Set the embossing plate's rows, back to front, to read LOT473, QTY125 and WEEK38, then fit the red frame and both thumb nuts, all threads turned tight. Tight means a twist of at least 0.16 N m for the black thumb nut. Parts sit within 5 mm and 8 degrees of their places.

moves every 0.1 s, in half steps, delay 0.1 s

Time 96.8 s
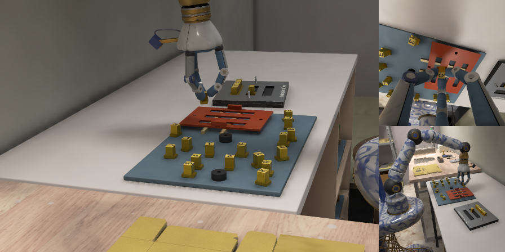C518 R507578555508600498563496578011t500485646i512507646m491505644e571491522

R548500590501580498500
R549498589501580498500
R549500589501582498500
R550500590500582500500
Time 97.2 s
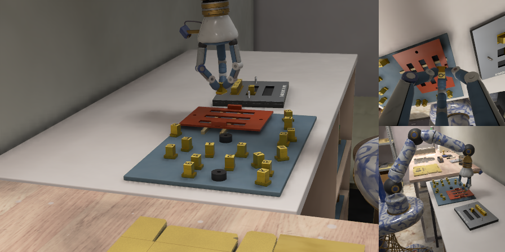C518 R517578574506600494595496531011t500485646i513507646m491505644e572491528

R549500592500580500500
R549498592501580498500
R547500588501578498500
R542504578503572500500
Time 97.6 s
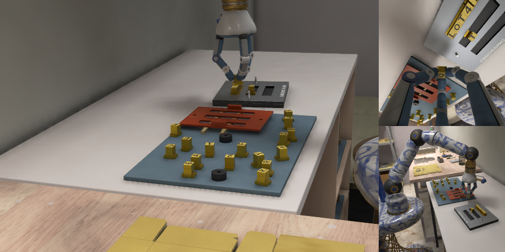C518 R527578592502600491596495473011t500485646i513507646m491505644e571493534

R535506565502558501500
R524514543500540500500t500508496
R514520524500522500500
R505518509501510498500
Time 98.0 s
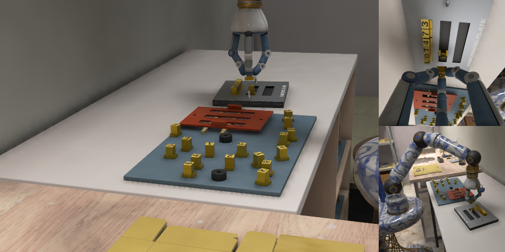C518 R534580606498600491576495435011t500485646i513507646m491505644e569496541

R503512503
hold
hold
hold
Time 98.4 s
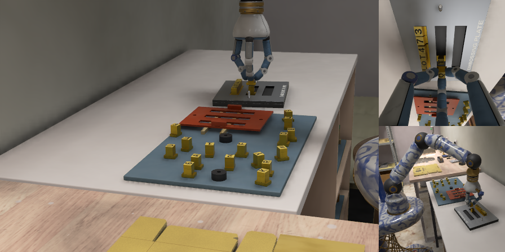C518 R535583607498600491573495432010t500485646i513507646m491505644e568497541

hold
hold
R495508496504498498500m503497498
R494516492508494496500
R497522495508496496500
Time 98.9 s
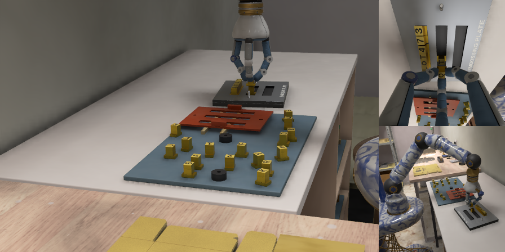C518 R535584607499600493574496433010t500485646i513507646m491505644e568497541

R501522498
R500520503
R500518503
R502514501
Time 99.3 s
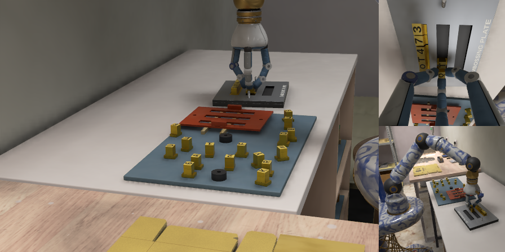C518 R535589607501600496575497433010t500485646i513507646m491505644e566498539

R500512500
hold
R500502500
hold
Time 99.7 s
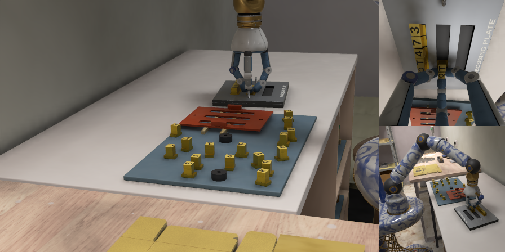C518 R535591607501600496575497433010t500485646i512507646m491505644e565499540

hold
Rt500506498i495494497m502498499
Rt500502499i498498499m501499500
Rt500499500i501500500m499500500
Rt500499500i501501500m499501500
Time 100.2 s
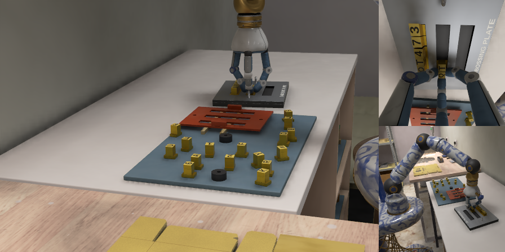C518 R535591607501600496575497433011t500485646i513507646m490505644e565499540

Rt500498500i502501500m498501500
Rt500498500i502501500m498501500
Rt500497500i502501500m498501500
Rt500498500m497502500
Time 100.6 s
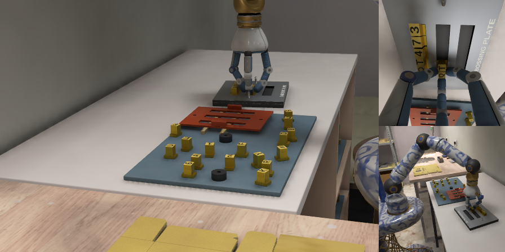C518 R535591607501600496575497433017t500482646i515509646m488506644e565499540

Ri502501500m496502501
Ri501500500m496502501
R500498500m496502501
R500490500m496502501
R500478497500498500500m496502501
R499460494500494500500m498502501
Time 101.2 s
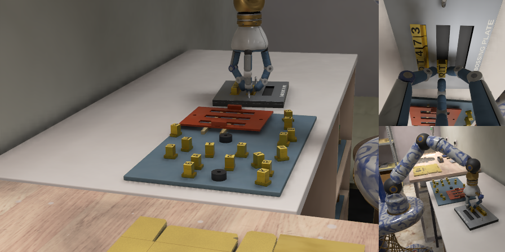C518 R535589607501600496575497434021t500481646i517509646m484508645e566498540

R500448487500486500500t500499500i501501500
R500458469500470500500m499501501e520478472
R498474449500454500500t500499501e523474465
R493490430500438500500e532468461
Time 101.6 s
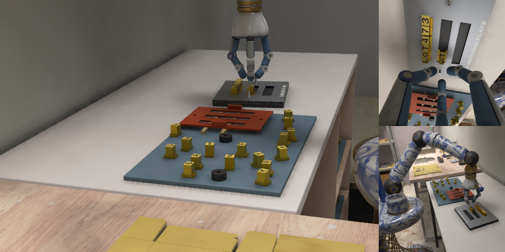C518 R535581602501600496584497446024t500480646i517510646m483510646e569494537

R493496420501426498500
R495500414501420498500
R495500411500418500500
R495498411499416502500
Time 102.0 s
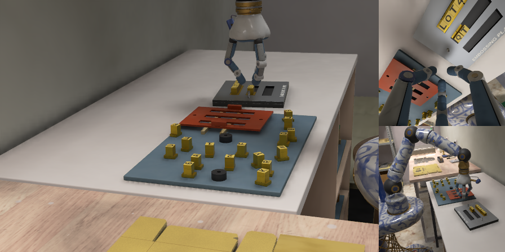C518 R533580586503600498600497495025t500480647i518510646m483510646e577488529

R495498411500418500500
R494500412500420500500
R492500411500418500500
R495498411499418502500
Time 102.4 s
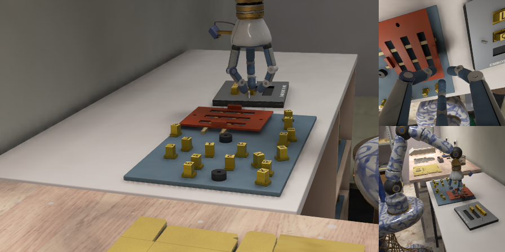C518 R532580567503600500585498552025t500480647i518510646m483510646e587482523

R497498412497420500500
R495500411497418500500
R494500412500418500500
R494500412500418500500
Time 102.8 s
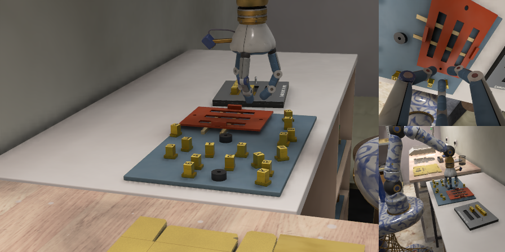C518 R531580549502600501542498591025t500480647i518510646m483510646e595479521

R495500411497418500500
R495500414497420500500
R495498414497420500500
R495500414498420499500
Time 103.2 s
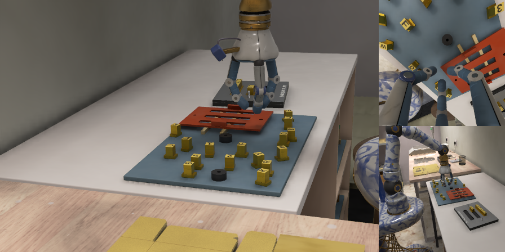C518 R530580531500600502484498599025t500480647i518510646m483510646e599478519

R494500412498420499500
R494500412497418500500
R495500414497418500500
R495500414497420500500
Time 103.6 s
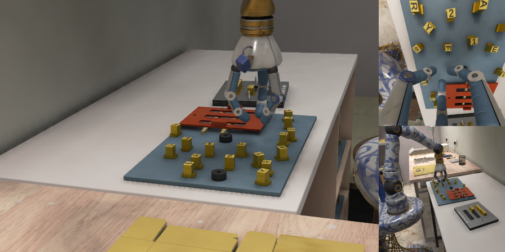C518 R528580513500600501432499573025t500480647i518510646m483510646e599478517

R495500414498420499500
R497504425498430499500
R496510438498442499500
R497518456497460500500
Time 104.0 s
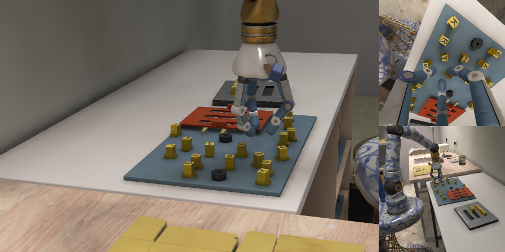C518 R527581496500600501404500528025t500480647i518510646m483510646e597479513

R497522475499476502500
R500520490
R500512497
R500504500498500499500
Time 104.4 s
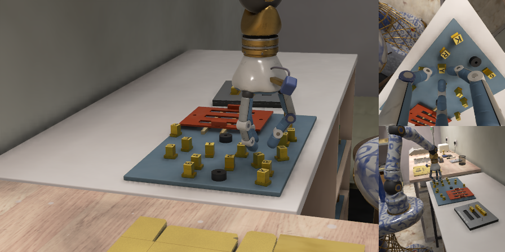C518 R527585491500600501401500513025t500480647i518510646m483510646e594480511

hold
hold
hold
hold
R497516503t500506500i497498501m503498501
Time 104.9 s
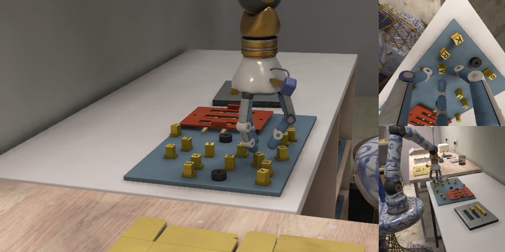C518 R527585491500600500401500513025t500480647i518510646m483510646e593480511

R498532506
R499534504i496498500m504498500
R500524503t500502499
R500512500t500505498i494497497m506497497
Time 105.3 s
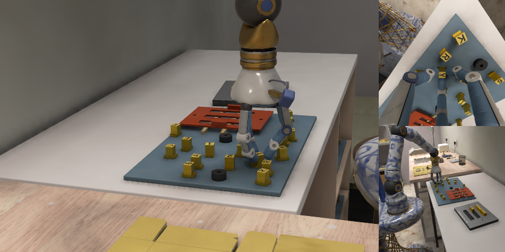C518 R527590492500600500401500513017t500485647i515509647m486508647e591481510

Ri494496497m506497497
Rt500504498i497497498m503498498
Rt500504498i496496498m503498498
Rt500505498i495495497m504497498
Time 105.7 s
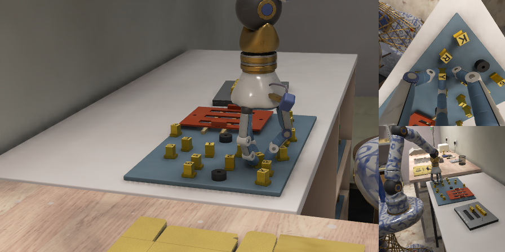C518 R527591492500600500401500513013t500486646i513509646m488507645e590482510

hold
hold
R499490502
R499478502
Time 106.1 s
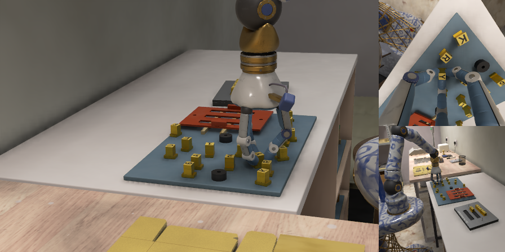C518 R527591492500600500401500513012t500486646i513508646m489507645e590482510

R501456506
R501442514
R504446539500504500500
R504464568500510500500t500506497i494494496m505497497
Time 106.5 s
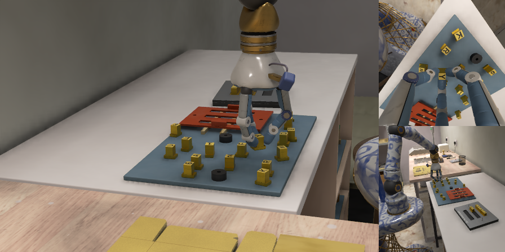C518 R527582494500600500401500513012t500486646i513508646m489507645e594480512

R506482600500516500500t500507497i493493496m506496497
R508494623500518500500t500508496i492493495m507496496
R511500635502520501500
R512500641503520500500
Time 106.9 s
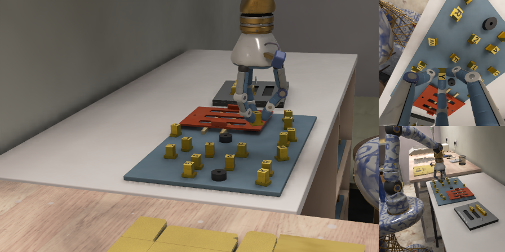C518 R528579515500600499403500524012t500486646i513508646m490506645e600478518

R512498641501520498500i492493495
R510500640501520498500
R510500640503520500500
R509500638502520501500e472510519
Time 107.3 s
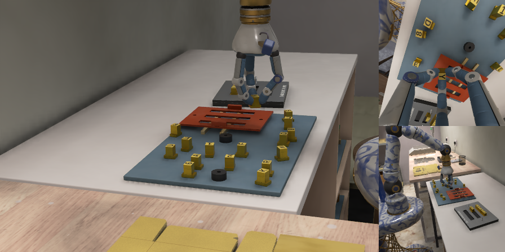C518 R531579545500600499407500538011t500486646i513508646m490506645e600477523

R510500640502522501500
R510500640503522500500
R512500641503520500500
R510500643501520498500
